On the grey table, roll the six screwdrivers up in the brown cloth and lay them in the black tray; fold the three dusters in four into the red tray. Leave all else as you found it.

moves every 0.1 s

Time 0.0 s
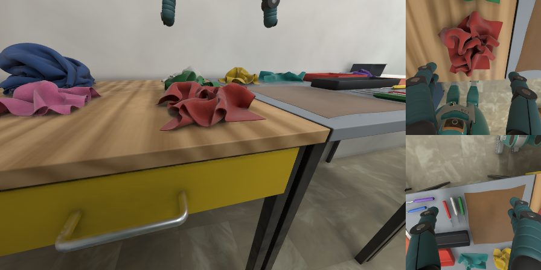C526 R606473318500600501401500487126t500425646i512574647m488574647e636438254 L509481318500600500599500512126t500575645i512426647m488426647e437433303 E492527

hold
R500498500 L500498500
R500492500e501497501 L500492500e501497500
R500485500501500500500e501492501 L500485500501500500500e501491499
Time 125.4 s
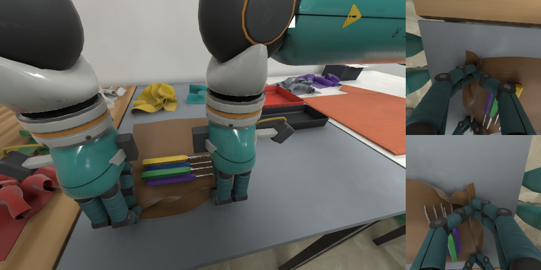C538 R508557284500600500520500402000t500490646i512504647m488504647e582497291 L471557277500600500480500598000t500508646i512496647m488492646e401473262 E488538

Rt500511496i500491497m500494497 Lt500477488i500515492m500516493
Rt500519491i500485493m500488494 Lt500477487i500517491m500517492
Rt500524487i500481490m500483491
Li500518491
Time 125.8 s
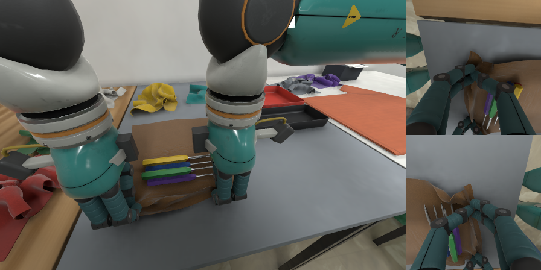C538 R512555287500600500520500402000t500492645i512503647m488504646e586496294 L475555279500600500480500598000t500504644i512495646m488495645e405472264 E488538

Ri500481490 Lm500514493
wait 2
R501500500 L499500501
R501497501 L499497501
R500493502 L500494501
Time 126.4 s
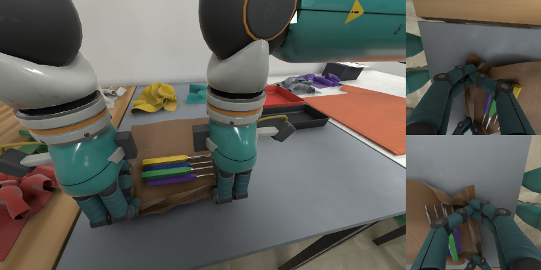C538 R512554287500600500520500402000t500492645i512502647m488503646e586495294 L474554280500600500480500598000t500500642i512496647m488500643e405471264 E488538

R500490502 L500491501
R500490502 L500489502
R499490502 L499489503
R499490504 L499491504
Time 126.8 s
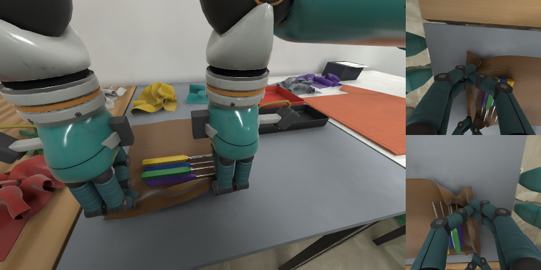C538 R512550287500600500520500402000t500492645i512502647m488503646e586493295 L474550280500600500480500598000t500499642i512496647m488500643e405468264 E488538

R499491505 L499491505
R499492506 L499492506
R499492507 L499492507
R498493508 L499493508
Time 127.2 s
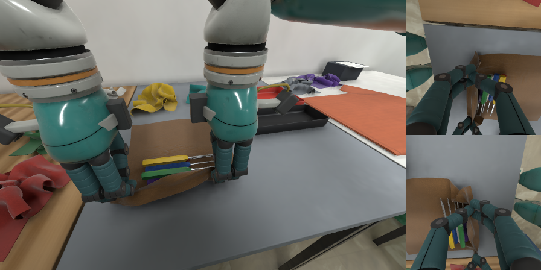C538 R511546290500600500520500402000t500492645i512502647m488503646e586491296 L474546283500600500480500598000t500499642i512496647m488500643e404466264 E488538

R498494509 L498494509
R498495509 L498495509
R498496509 L498495509
R499497508 L498496508
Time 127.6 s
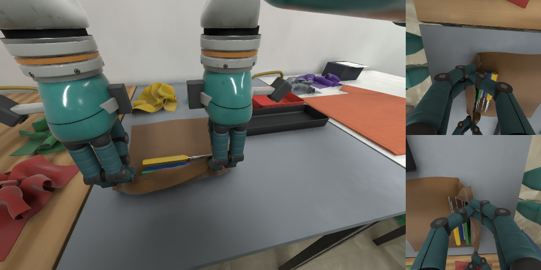C538 R510544294500600500520500402000t500492645i512502647m488503646e585489297 L473543287500600500480500598000t500499642i512496647m488500643e404464264 E488538

R499497506 L499498506
R499498505 L499499505
R499499503 L499499504
hold
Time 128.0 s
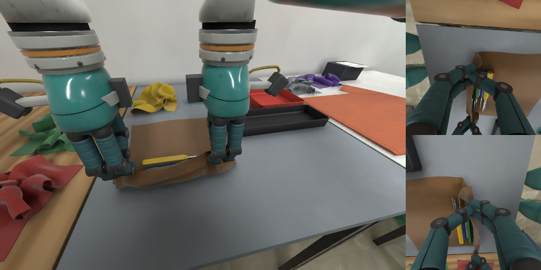C538 R510543296500600500520500402000t500492645i512502647m488503646e585488297 L473543289500600500480500598000t500499642i512496647m488500643e405464264 E488538

hold
R500500500
hold
hold
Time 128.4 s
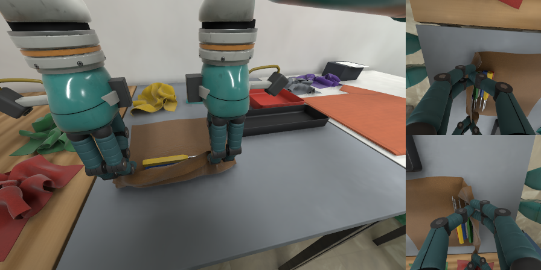C538 R510543296500600500520500402000t500492645i512502647m488503646e585488297 L473543289500600500480500598000t500499642i512496647m488500643e405464264 E488538

R500501502 L500501502
R499501505 L500501504
R498501507 L499501507
R498501509 L499501509
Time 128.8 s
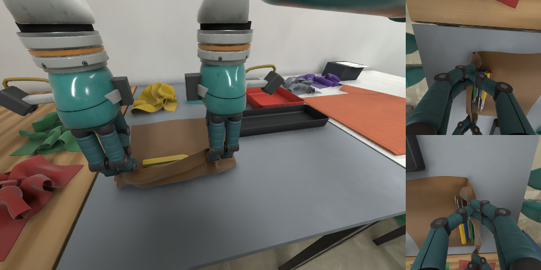C538 R509543299500600500520500402000t500492645i512502647m488503646e584488297 L472543292500600500480500598000t500499642i512496647m488500643e405464264 E488538

R498502510 L499502509
R498502510 L499502509
R498502509 L499502509
R498502509 L498502509
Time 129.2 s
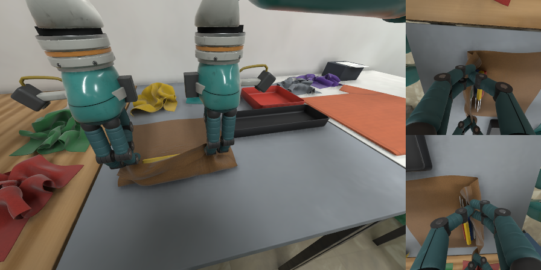C538 R508544303500600500520500402000t500492645i512502647m488503646e583488297 L472544295500600500480501598000t500499642i512496647m488500643e406465265 E488538

R498503509 L498503509e503498502
R499505509 L498504509
R499505509 L499505508
R498506509 L499506508
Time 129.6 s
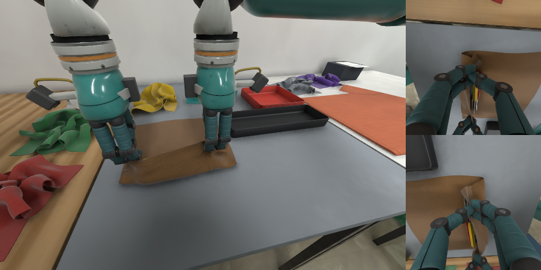C538 R508546306500600500520500402000t500492645i512502647m488503646e582488297 L471545299500600499480501598000t500499642i512496647m488500643e407465266 E488538

R498506508 L498506508
R499505508 L498506508
R499504507 L498505507
R499504506 L499503506
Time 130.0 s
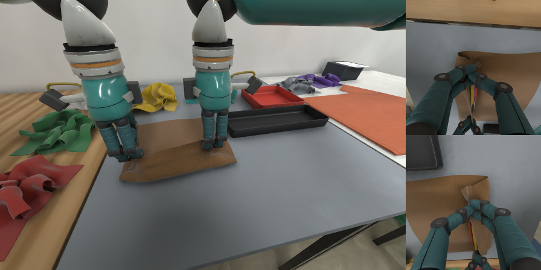C538 R507548310500600500520500402000t500492645i512502647m488503646e581489298 L470548302500600499480501598000t500499642i512496647m488500643e408467266 E488538

R499503504 L499503504
R499502502 L499502503
hold
R500500501
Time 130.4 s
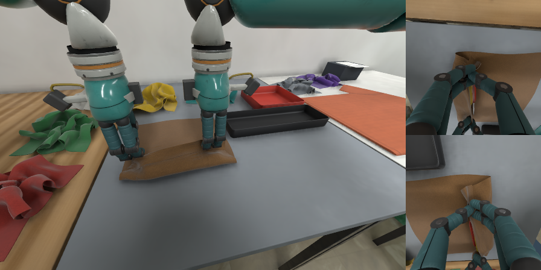C538 R507549311500600500520500402000t500492645i512502647m488503646e581489298 L470549303500600499480501598000t500499642i512496647m488500643e409467266 E488538

hold
hold
R500501502 L500501502
R499502504 L499502504
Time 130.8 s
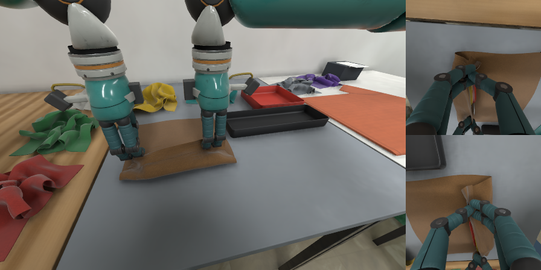C538 R507549312500600500520500402000t500492645i512502647m488503646e580489298 L470549304500600500480501598000t500499642i512496647m488500643e409467267 E488538

R499503505 L498503505
R499502505 L498503505
R499502504 L499503504
R499503504 L499502504
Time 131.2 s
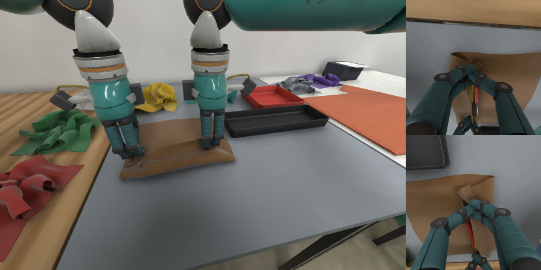C538 R506550313500600500520500402000t500492645i512502647m488503646e580489298 L470550306500600499480501598000t500499642i512496647m488500643e409468267 E488538

R499503505 L498502505
R499502505 L498502505
hold
hold
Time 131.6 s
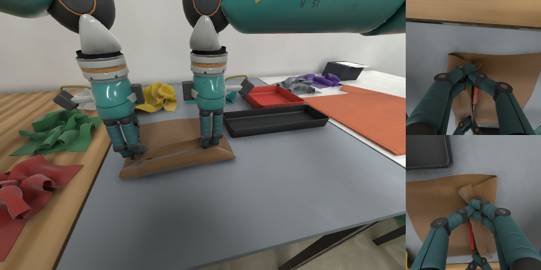C538 R506551315500600500520500402000t500492645i512502647m488503646e579489298 L469551307500600499480501598000t500499642i512496647m488500643e410469267 E488538

hold
R500500501t500519489i500485492m500487493 L499500501t500488493i500514492m500506497
R500500503t500504496i500501497m500501498 L499500503t500504499i500500497m500494501
R500499503t500487500i500516500m500517501 L499500503t500519503i500484500m500481503
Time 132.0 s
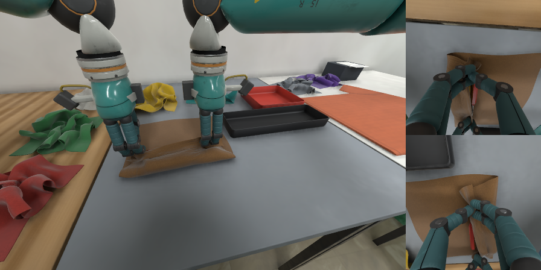C538 R506551316500600500520500402000t500492644i512504646m488505645e579489298 L469551308500600499479501598000t500501642i512496645m488497643e410469267 E488538

R499499503t500481501i500519500m500519501 L500500503t500525504i500482500
R499499503t500480501i500522501m500521501 L500499503i500480502m500483503
R499500503t500489500i500514500m500512500 L500499503t500513501m500487501
R500500503t500497500i500507500m500506500 L499499503m500492501
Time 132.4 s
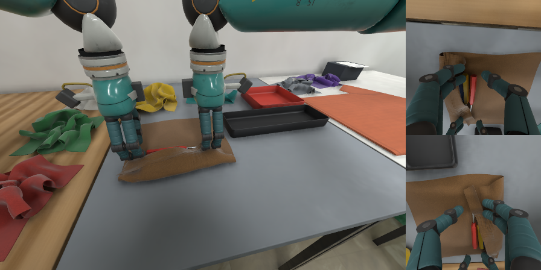C538 R506550317500600500520500402036t500472645i512525646m488525646e578489298 L468550309500600499480501598032t500525645i512476647m488477646e410469267 E488538

R500500502 L499500503
R499499502
R499499503 L500500502
R499499503 L500499503
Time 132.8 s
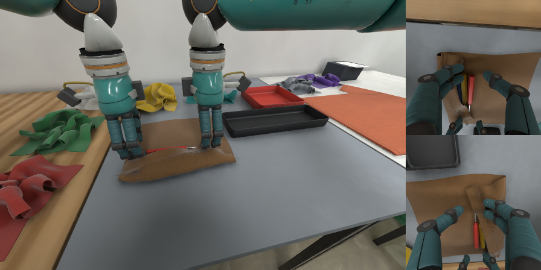C538 R505550318500600500520500402036t500473645i512526646m488526646e578488298 L468550311500600499480501598035t500527645i512474647m488475647e411469268 E488538

R500500503 L500499503
hold
R500500500
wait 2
R500497502t500497500i500503500m500503500 L499497501t500503500i500497500m500496500
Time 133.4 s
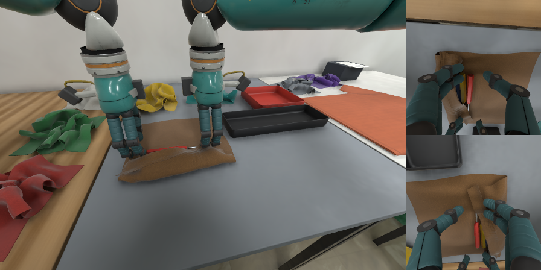C538 R505550319500600500520500402036t500473645i512526646m488526646e577488298 L468550311500600499480501598035t500527645i512474647m488475647e411469268 E488538

R500494503 L498494503
R501491504 L498490504t500503500m500497500
R501489505 L498489505
R501487507501500500500 L498488506501500501500
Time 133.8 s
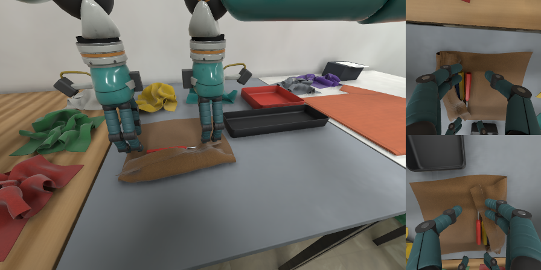C538 R506546320500600500520500402041t500470645i512529646m488529646e577486299 L467546313500600499480501598042t500530645i512472647m488471647e411467268 E488538

R501488508502500501500 L498488507503500501500
R501490509504500501500 L497489509504500501500
R501491510505500501500 L497491510505500501500
R500493510505500501500 L497493509505500501500
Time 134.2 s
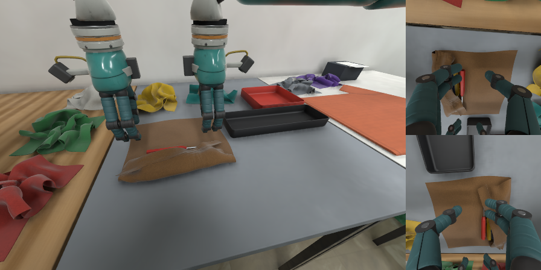C538 R506542324499600504520504402042t500470645i512529646m488529646e578484300 L466542316499600504480496598042t500530645i512471647m488471647e410464268 E488538

R500494508504500501500 L498494506504500501500
R501496505503500501500 L499496505503500500500
R501497503 L499497504502500500500
R500499502501500500500
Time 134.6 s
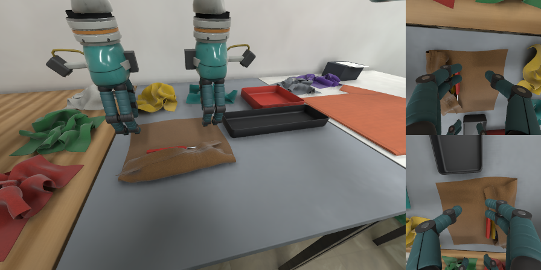C538 R506540327498600510520510402042t500470645i512529646m488529646e579482300 L465540319498600510480490597042t500530645i512471647m488471647e410463267 E488538

hold
hold
hold
R499500498t500491500i500509500m500508500 L499500498
R497500496t500483500i500517500m500517500 L497500497
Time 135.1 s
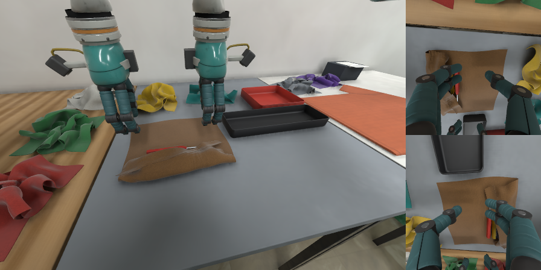C538 R506539327498599510520511403045t500468645i512530646m488530646e579482300 L465539319498599510480490597042t500530645i512471647m488471647e410462267 E488538

R494501494499500500500t500476500i500524500m500524500 L494501496499500500500
R493501493498500499500t500477500i500524500m500524500 L493501495
R492501492t500484500 L493500494498500500500
R492500492499500500500 L493499494
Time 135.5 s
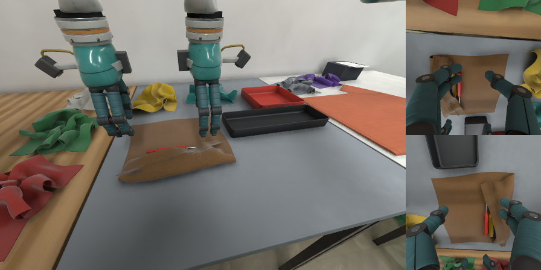C538 R503540324499600509520509402098t500442646i512557647m488557647e576483300 L462540317498600508480492598042t500530645i512471647m488471647e407462266 E488538

R493500493499500500500 L493500494499500499500
R492500493498500500500 L493500494499500499500
R492501492 L493500494498500500500
R492501492499500500500 L492500494498500500500
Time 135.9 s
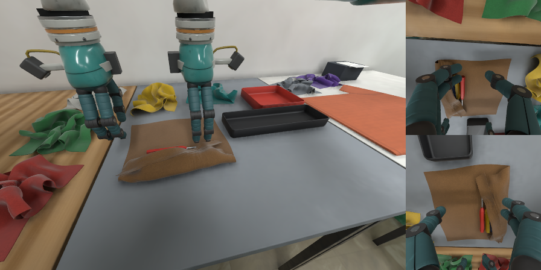C538 R500540321499600507520507402103t500439646i512560647m488559647e574483300 L459539314499600506480494598042t500530645i512471647m488471647e404462264 E488538

R493501492499500500500 L492500494
R492500492498500500500 L493500494499500500500
R492500492 L493500494498500500500
R492500493499500499500 L493500494
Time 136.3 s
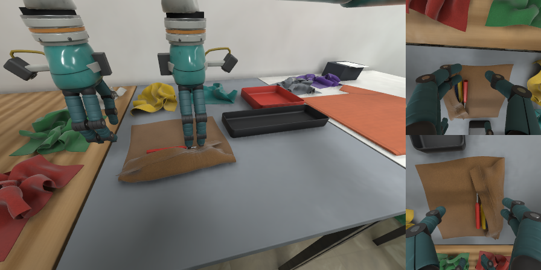C538 R497540318499600505520505402103t500439646i512560647m488559647e571484300 L457539312499600505480495598042t500530645i512471647m488471647e401462262 E488538

R493501493499500499500 L493500494499500500500
R493501493498500500500 L492500494499500499500
R493501492 L492500494498500499500
R492500492499500500500 L493500494
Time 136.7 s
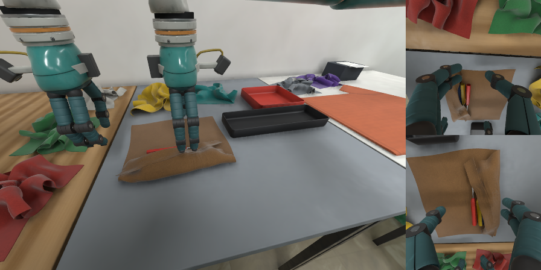C538 R494540314499600503520503402103t500439646i512560647m488559647e568485300 L453539309500600503480497598042t500530645i512471647m488471647e398461259 E488538

R492501492499500499500 L493500494499500500500
R493501493498500499500 L493500494498500500500
R493502493 L494501494
R494503493 L494501495
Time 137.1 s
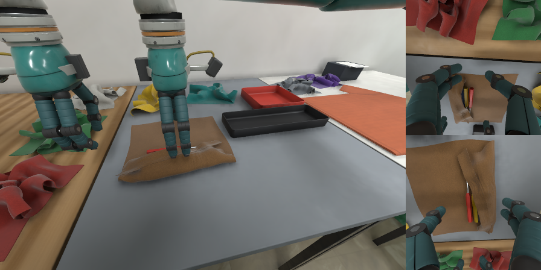C538 R490541311500600501520500402103t500439646i512560647m488560647e564485300 L450540306500600500480500598042t500530645i512471647m488471647e396461257 E488538

R495506493 L495501494
R495507493 L497501493
R495507494 L497501494
R495507495 L497501494
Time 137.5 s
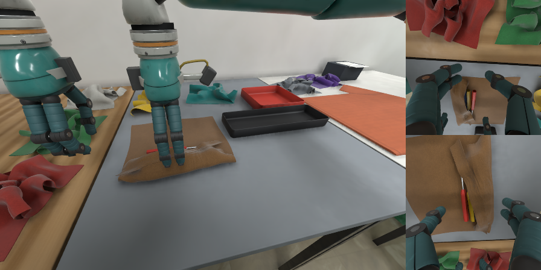C538 R488544308500600500520500402103t500439646i512560647m488560647e562487299 L448540303500600500480500598042t500530645i512471647m488471647e394461255 E488538

R496508495 L497501494
R496508494 L497502494
R496507494 L498501495
R497506496 L498501496
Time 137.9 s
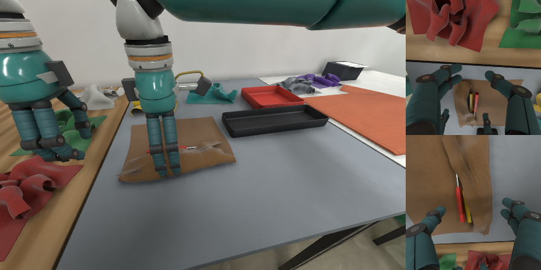C538 R486547305500600500520500402103t500439646i512560647m488560647e560489299 L447541301500600500480500598042t500530645i512471647m488471647e392461254 E488538

R498504498 L498500497
R499502498
R500501499 L500500499
R500501500
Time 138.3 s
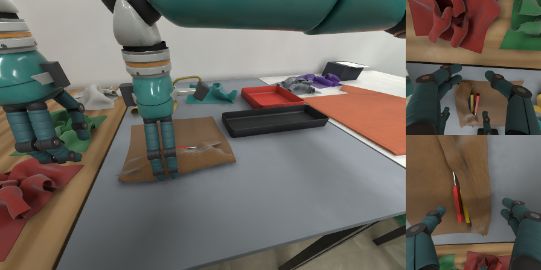C538 R485548304500600500520500402103t500439646i512560647m488560647e560490298 L446541300500600500480500598042t500530645i512471647m488471647e392461253 E488538

hold
hold
R500501500
R500504500
R500507500
